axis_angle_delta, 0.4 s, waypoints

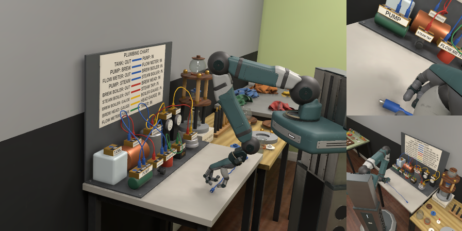R 344 -121 16, 18 18 -97, 68 -73 0, 11, tips 17 28 107, 18 65 108, 6 44 74. Base. Camera 965 1376 777, -26 -93 -27, -97 25 6

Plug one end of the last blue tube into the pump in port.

position: 0.8 0.6 -0.9; rotation: -0.38 0.26 0.89 6.4; gripper: 1.3; thumb: 0.0 -0.2 0.0; index: 0.0 0.2 0.0; middle: 0.0 0.0 0.0
base: 0.0 0.0 0.0
